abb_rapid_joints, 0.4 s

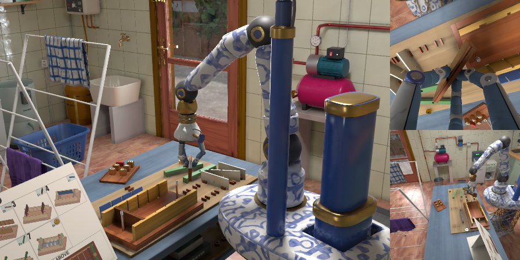R joints 5 7 26 127 -3 47 -28, 370 114 150, -1 1 -100, 63 78 0, 6, tips 0 -16 146, 6 6 143, -6 6 143. Torso joints 508. Base. Camera -812 1000 785, 75 -58 -33, -62 -78 -2
MoveAbsJ [4.5,7.0,25.5,127.3,-3.1,46.9,-28.1], vmax, fine, tool0;
g_MoveTo 5.9;
Set_thumb [0.0,-15.8,145.6];
Set_index [5.8,6.3,143.1];
Set_middle [-5.7,6.4,142.8];
Set_torso [507.9];
Set_base [0.0,0.0,0.0];

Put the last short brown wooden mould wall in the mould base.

MoveAbsJ [0.8,6.9,23.8,125.4,-2.0,48.7,-0.5], vmax, fine, tool0;
g_MoveTo 0.0;
Set_thumb [0.0,1.2,136.7];
Set_index [-8.1,-4.9,132.2];
Set_middle [7.8,-3.8,132.7];
